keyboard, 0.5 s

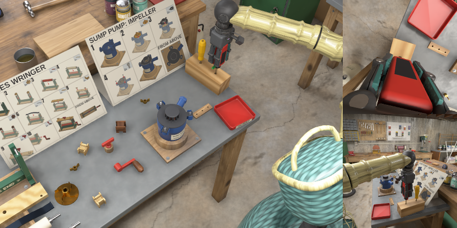R 225 1207 1173, 0 100 -1, -69 -1 -72, 42. Base. Camera 1371, 2 80 59, 100 -3 0

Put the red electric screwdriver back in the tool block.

> f14 x10
